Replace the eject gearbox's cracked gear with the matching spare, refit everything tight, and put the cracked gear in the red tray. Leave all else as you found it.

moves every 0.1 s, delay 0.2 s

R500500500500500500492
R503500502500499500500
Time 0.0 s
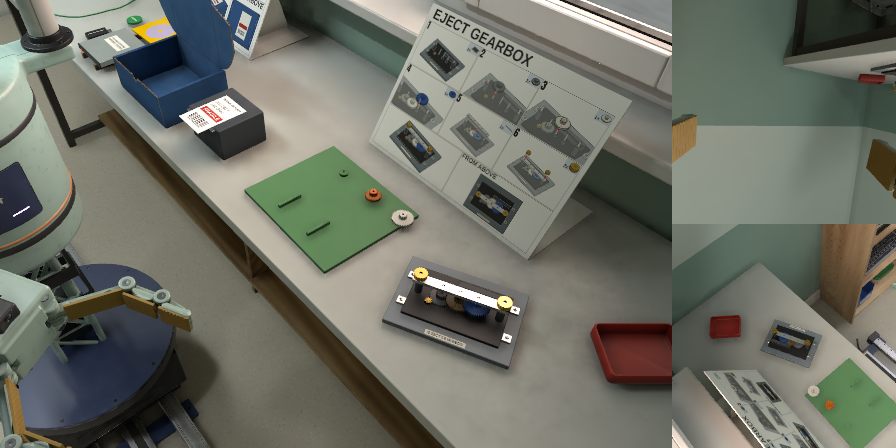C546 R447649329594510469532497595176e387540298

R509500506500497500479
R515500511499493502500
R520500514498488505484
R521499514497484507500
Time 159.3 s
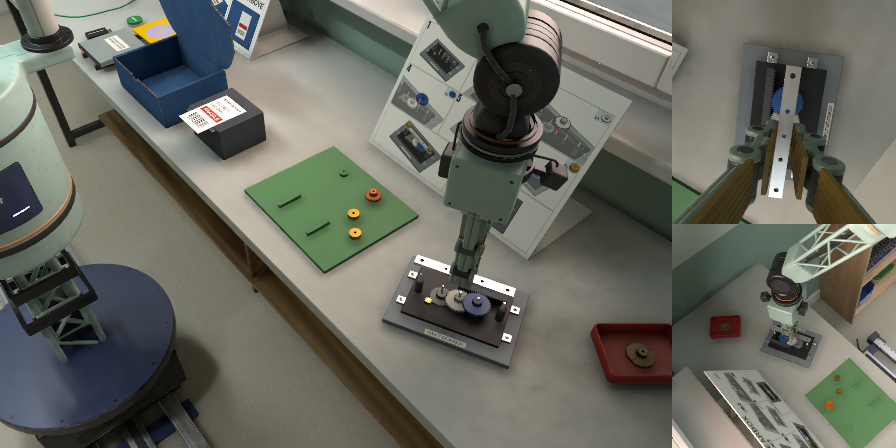C546 R547664385499600501458500409015e468496408

R500503500
R501502501
hold
R500501500
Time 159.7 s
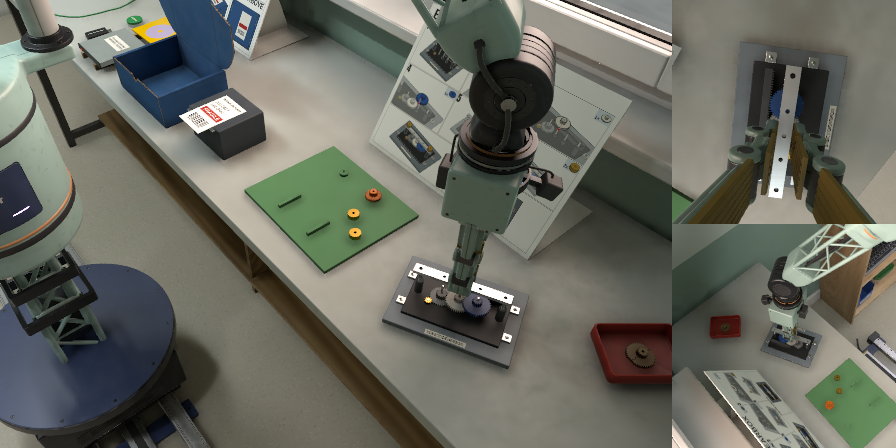C546 R547667385500600500458500409015e469497408

hold
hold
hold
hold
R500501500
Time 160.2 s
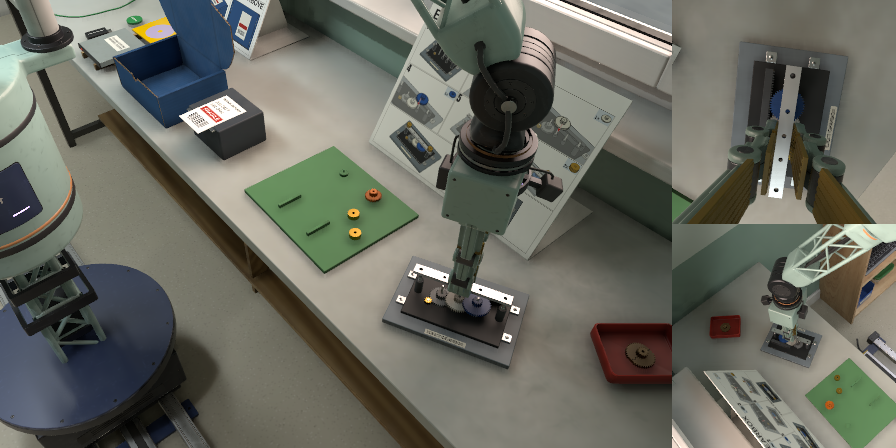C546 R547667385500600500458500409015e469497407

R501503499
R501505499500499500500
R500505500
R500505500
R500505500
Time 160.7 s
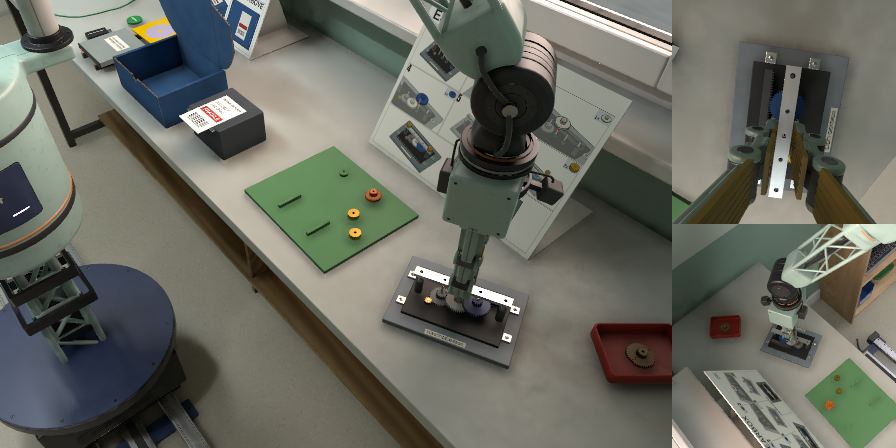C546 R547669384500600500458500409015e470498407

R500506500
R499505500
R500505500
R500504500
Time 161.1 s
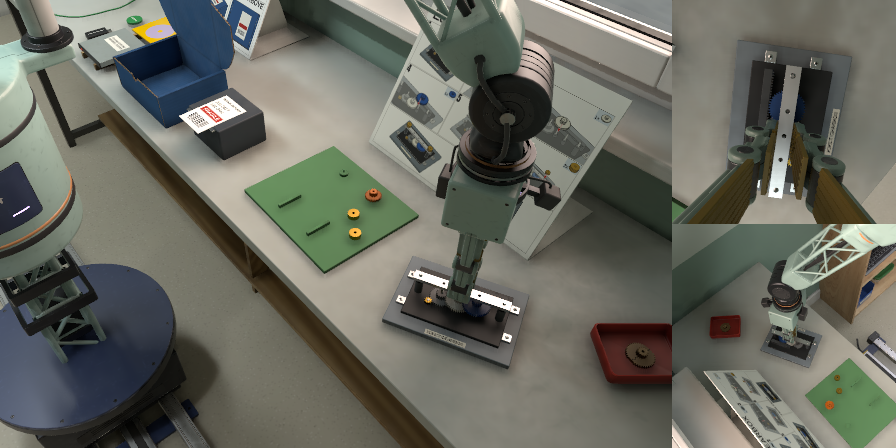C546 R547671384500600500458500409015e470500407

hold
hold
R500501500500500500511
hold
hold
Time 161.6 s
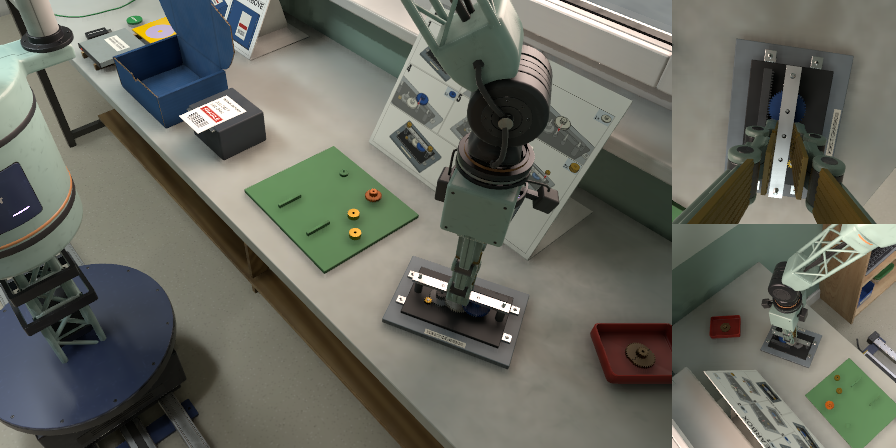C546 R547672384500600500458500409015e471500407

hold
R500497500
R500490500
R499482501499500499500
